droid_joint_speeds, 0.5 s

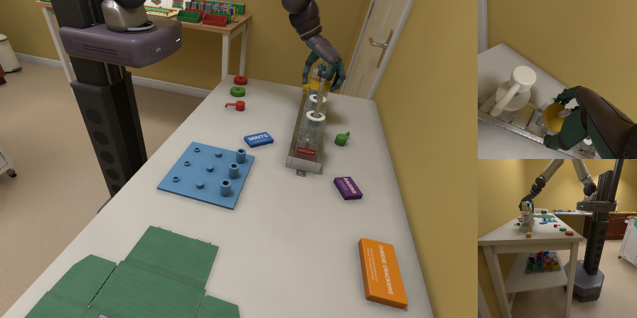R joints -5 39 5 99 -61 13 69, 620 70 998, -2 -1 -100, 100 -9 -2, 67, tips 15 6 124, 24 88 126, 6 87 125, -10 40 66, -22 39 59. Torso joints 781. Base. Camera 582 -708 1289, -18 76 -63, 96 28 7

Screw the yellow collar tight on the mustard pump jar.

[1.21, 0.66, 1.53, -0.22, 0.31, 0.49, -2.20, 0.30, 0.000, 0.000, 0.000, 0.000, 0.000, 0.000, 0.000, 0.000, 0.000, 0.000, 0.000, 0.000, 0.000, 0.000, 0.000, 0.000, 0.000, 0.000, 0.000]
